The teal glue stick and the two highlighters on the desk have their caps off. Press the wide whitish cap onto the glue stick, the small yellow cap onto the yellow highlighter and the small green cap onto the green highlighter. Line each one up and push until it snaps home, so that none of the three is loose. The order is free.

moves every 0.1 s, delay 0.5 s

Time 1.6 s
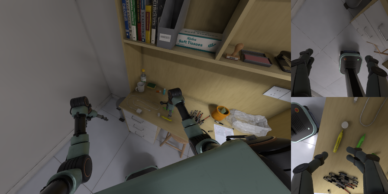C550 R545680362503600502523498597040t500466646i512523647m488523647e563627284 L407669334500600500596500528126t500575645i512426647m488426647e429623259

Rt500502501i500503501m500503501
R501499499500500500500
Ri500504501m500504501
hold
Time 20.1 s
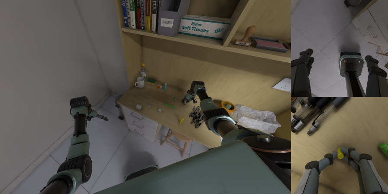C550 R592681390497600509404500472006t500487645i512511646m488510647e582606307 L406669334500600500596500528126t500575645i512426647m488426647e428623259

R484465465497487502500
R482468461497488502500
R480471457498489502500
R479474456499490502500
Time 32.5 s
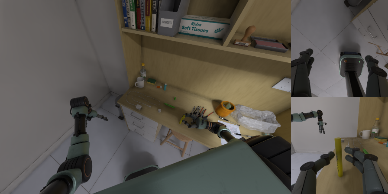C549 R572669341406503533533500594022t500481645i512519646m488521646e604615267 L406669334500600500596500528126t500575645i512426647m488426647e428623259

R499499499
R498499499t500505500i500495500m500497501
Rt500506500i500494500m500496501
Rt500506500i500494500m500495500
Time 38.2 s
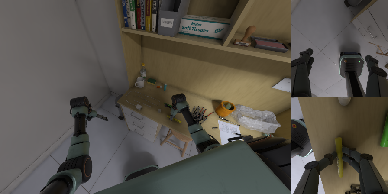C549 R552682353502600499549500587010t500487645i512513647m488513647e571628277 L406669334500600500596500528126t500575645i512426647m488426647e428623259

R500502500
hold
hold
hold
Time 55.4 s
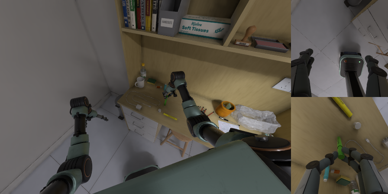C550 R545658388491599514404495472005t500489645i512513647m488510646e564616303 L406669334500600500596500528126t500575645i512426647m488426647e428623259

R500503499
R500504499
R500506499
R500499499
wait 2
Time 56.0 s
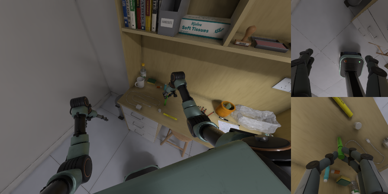C550 R545658389491599514404495472005t500489645i512513647m488510646e565616303 L406669334500600500596500528126t500575645i512426647m488426647e428623259

hold
hold
hold
hold
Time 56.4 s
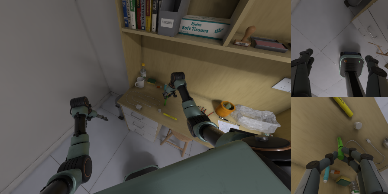C549 R545658389491599514404495472005t500489645i512513646m488509646e565616304 L406669334500600500596500528126t500575645i512426647m488426647e428623259

R499500499
R499501498
R500503498
R500505499
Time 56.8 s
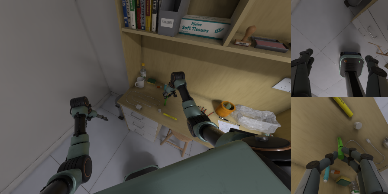C549 R545659389491599514404495472005t500489645i512513646m488509646e565616303 L406669334500600500596500528126t500575645i512426647m488426647e428623259

R500506499
R500499500500500500500
R501499499
hold
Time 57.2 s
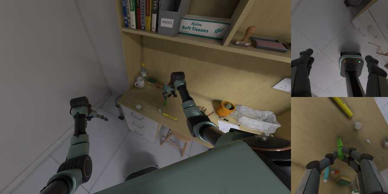C549 R545659389491599514404495472005t500489645i512513646m488509646e565616303 L406669334500600500596500528126t500575645i512426647m488426647e428623259

hold
hold
hold
R500491498
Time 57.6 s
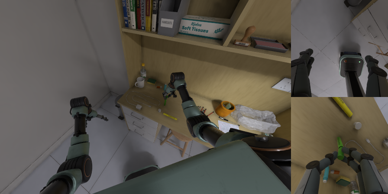C549 R545659389491599514404495472004t500489645i512513646m488508646e565616304 L406669334500600500596500528126t500575645i512426647m488426647e428623259

R500483499499501500500
R499484503
R498491505499500500500
R498496503
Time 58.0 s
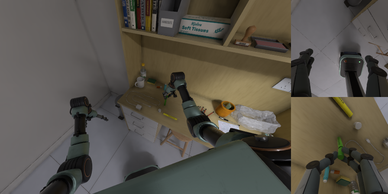C549 R545659389491599514404495472004t500489645i512513646m488508646e565616303 L406669334500600500596500528126t500575645i512426647m488426647e428623259

R499498502
hold
hold
hold
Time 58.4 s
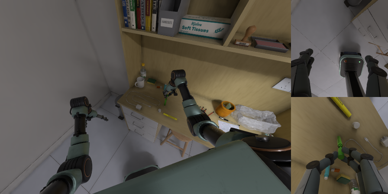C550 R544654389491599513404495473004t500489645i512513647m488508646e564614305 L406669334500600500596500528126t500575645i512426647m488426647e428623259

hold
R501500496499500496500
R502501493499500492500
R502502495
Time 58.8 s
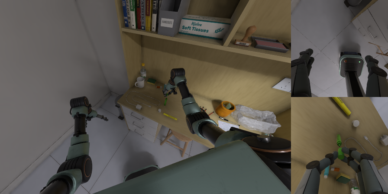C550 R544654390491599513404495472004t500489645i512513647m488508646e563614306 L406669334500600500596500528126t500575645i512426647m488426647e428623259

R501505497
R501507498
R500506499
R500504499
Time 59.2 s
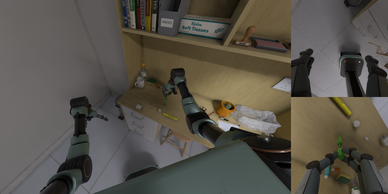C550 R544654389494599512404498472004t500489645i512513647m488508646e562614306 L406669334500600500596500528126t500575645i512426647m488426647e428623259

R499501499
hold
hold
hold
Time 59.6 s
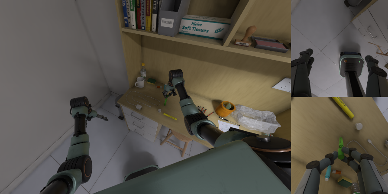C550 R545657389498599512404501472004t500489645i512513647m488508646e561615305 L406669334500600500596500528126t500575645i512426647m488426647e428623259

R501499499
R501500499
R500501499
R500503499
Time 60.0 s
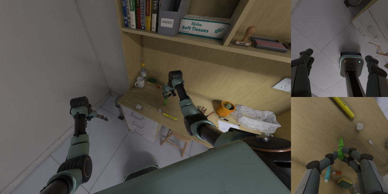C550 R545658389498599512404501472004t500489645i512513647m488508646e561615305 L406669334500600500596500528126t500575645i512426647m488426647e428623259

R500504499
R500504499
R500505499
R500499499
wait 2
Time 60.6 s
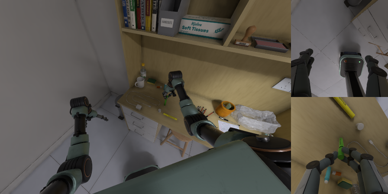C550 R545659389498599512404501472004t500489645i512513647m488508646e561615305 L406669334500600500596500528126t500575645i512426647m488426647e428623259

hold
hold
hold
hold
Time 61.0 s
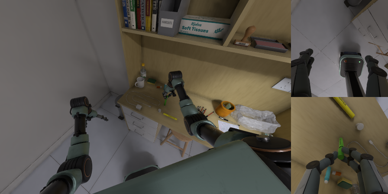C549 R545659389498599512404501472004t500489645i512513646m488508646e561615305 L406669334500600500596500528126t500575645i512426647m488426647e428623259

hold
R500500499
R500502499
R500505499
R500506498
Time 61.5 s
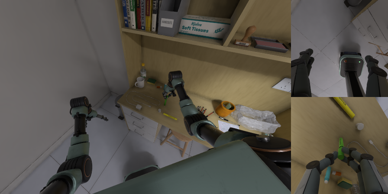C549 R545659389498599512404501472004t500489645i512513646m488508646e561615305 L406669334500600500596500528126t500575645i512426647m488426647e428623259

R500499499i500491497m500496499
hold
hold
hold
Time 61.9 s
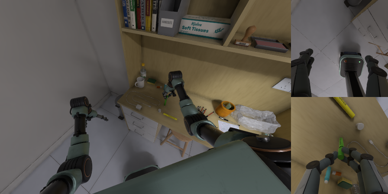C549 R545659389498599512404501472004t500489645i512513646m488508646e561615305 L406669334500600500596500528126t500575645i512426647m488426647e428623259

hold
hold
R500492498
R500486499
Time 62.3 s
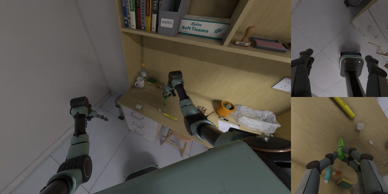C550 R545659389498599512404501472004t500490645i512513646m488508646e561615305 L406669334500600500596500528126t500575645i512426647m488426647e428623259

R499486502500500499500
R497491504
Rm500494497
R499498501
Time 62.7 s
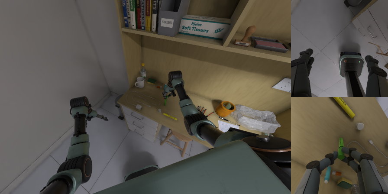C549 R545658389498599512404501472004t500490645i512513647m488509646e561615305 L406669334500600500596500528126t500575645i512426647m488426647e428623259

hold
hold
hold
R500499496
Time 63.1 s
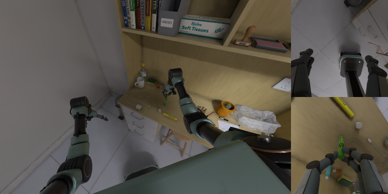C550 R544654390498599512404502472004t500490645i512513647m488509646e560614307 L406669334500600500596500528126t500575645i512426647m488426647e428623259

R500500493
R501503494
R501506497
R500507499
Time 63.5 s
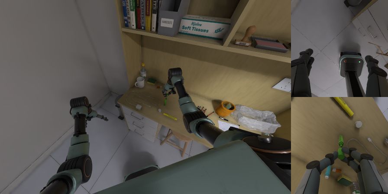C550 R544654390498599511404502472004t500490645i512513647m488508646e560613307 L406669334500600500596500528126t500575645i512426647m488426647e428623259

R499506499
R500503499
R500501499
Ri500490496m500495499
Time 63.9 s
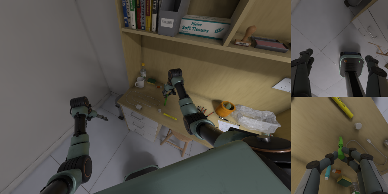C550 R544656389498599512404502472004t500490645i512513647m488508646e560615306 L406669334500600500596500528126t500575645i512426647m488426647e428623259

hold
hold
hold
R500500499
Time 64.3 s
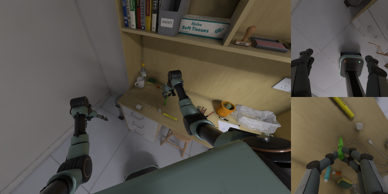C550 R544658389498599511404502472004t500490645i512513647m488508646e560615305 L406669334500600500596500528126t500575645i512426647m488426647e428623259

R500501499
R500502498
R500503498
R500504499
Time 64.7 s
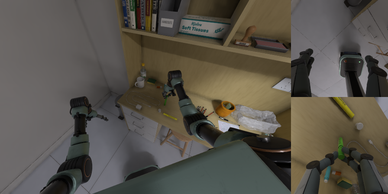C550 R544658389498599511404502472004t500490645i512513647m488509646e560615305 L406669334500600500596500528126t500575645i512426647m488426647e428623259

R500505499
R500499499
hold
hold
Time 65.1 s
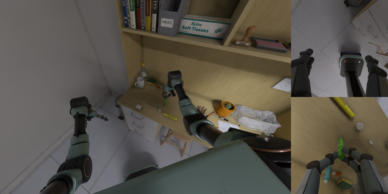C550 R544659389498599512404502472004t500490645i512513646m488508646e560615305 L406669334500600500596500528126t500575645i512426647m488426647e428623259

hold
hold
hold
hold
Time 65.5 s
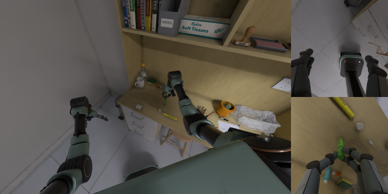C549 R544659389498599512404502472004t500490645i512513646m488508646e560615305 L406669334500600500596500528126t500575645i512426647m488426647e428623259

hold
R500500499
R500502499
R500504499
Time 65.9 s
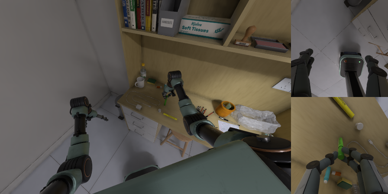C550 R544659389498599512404502472004t500490645i512513646m488508646e560615305 L406669334500600500596500528126t500575645i512426647m488426647e428623259

R500506499
R500508498
R500499499
hold
R501500500
hold
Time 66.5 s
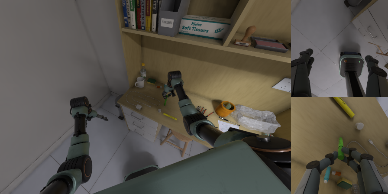C549 R544659390498599512404502472004t500490645i512513646m488508646e560615306 L406669334500600500596500528126t500575645i512426647m488426647e429623259

hold
hold
R500498499
R501497499
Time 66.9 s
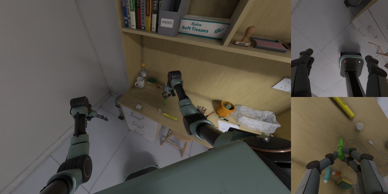C550 R544659389498599511404502472003t500490645i512513646m488508646e560615305 L406669334500600500596500528126t500575645i512426647m488426647e428623259

hold
R501498498
hold
hold
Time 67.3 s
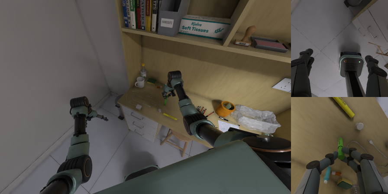C549 R544659389498599511404502472004t500490645i512513646m488508646e560615305 L406669334500600500596500528126t500575645i512426647m488426647e428623259

Rt500508497i500491497m500495498
hold
hold
hold
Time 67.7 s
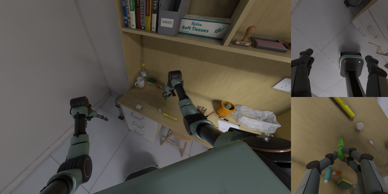C550 R545658389498599511404502472004t500490645i512513646m488508646e560615305 L406669334500600500596500528126t500575645i512426647m488426647e428623259

R500499498
R500500498
R500501498
R500503499
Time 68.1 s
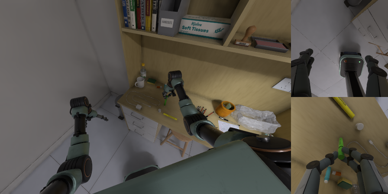C550 R545658389498599511404502472004t500490645i512513647m488508646e560615305 L406669334500600500596500528126t500575645i512426647m488426647e428623259

R500505499
R500499499
hold
hold
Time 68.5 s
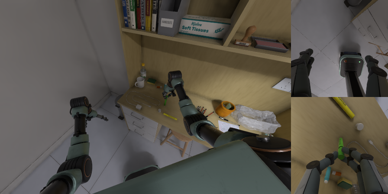C550 R545658389498599512404502472004t500490645i512513647m488508646e560615305 L406669334500600500596500528126t500575645i512426647m488426647e428623259

hold
hold
hold
hold
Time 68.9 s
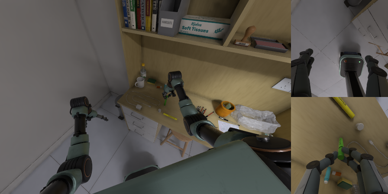C549 R545659389498599511404502472003t500490645i512513646m488507646e560615305 L406669334500600500596500528126t500575645i512426647m488426647e428623259

R500499499
R499498499
hold
R499498499
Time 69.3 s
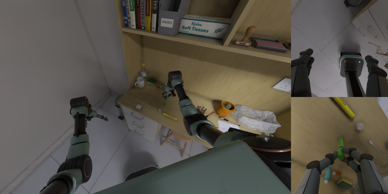C550 R545659389498599511404502472003t500490645i512513646m488507646e560615305 L406669334500600500596500528126t500575645i512426647m488426647e428623259

hold
hold
hold
hold
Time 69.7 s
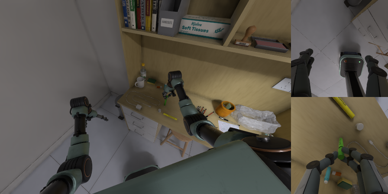C550 R544658389498599511404502472004t500490645i512513646m488507646e560615305 L406669334500600500596500528126t500575645i512426647m488426647e428623259

hold
hold
hold
hold
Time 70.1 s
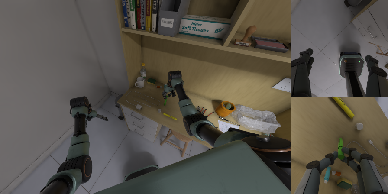C550 R544658389498599511404502472004t500490645i512513647m488507646e560615305 L406669334500600500596500528126t500575645i512426647m488426647e428623259

hold
hold
hold
hold
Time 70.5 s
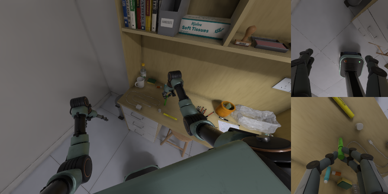C550 R544658389498599512404502472004t500490645i512513647m488507646e560615305 L406669334500600500596500528126t500575645i512426647m488426647e428623259

R501499498
hold
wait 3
R500500499
R500501499
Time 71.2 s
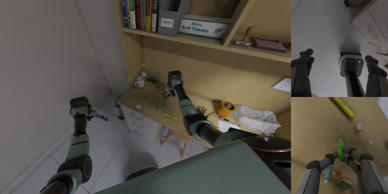C550 R545658388498599512404502472004t500490645i512513647m488507646e560616305 L406669334500600500596500528126t500575645i512426647m488426647e428623259

R500503499
R500504499
R500506498
R500499499
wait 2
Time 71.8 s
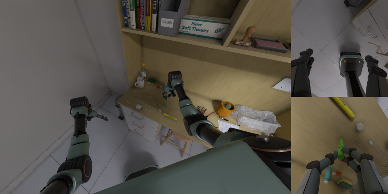C549 R545659389498599512404502472004t500490645i512513646m488507646e560616305 L406669334500600500596500528126t500575645i512426647m488426647e428623259

hold
hold
hold
R500499498
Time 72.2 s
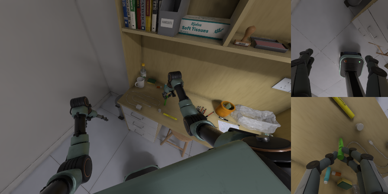C549 R545659389498599511404502472003t500489645i512513646m488507646e560616305 L406669334500600500596500528126t500575645i512426647m488426647e428623259

R500501498
R500503498
R499504499
R500503499
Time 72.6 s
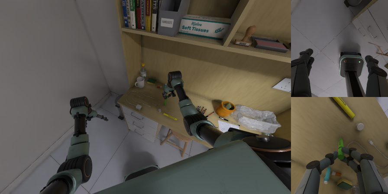C550 R545659389498599511404502472003t500489645i512513646m488507646e560616305 L406669334500600500596500528126t500575645i512426647m488426647e428623259

hold
hold
hold
Rt500504498i500495498m500498499
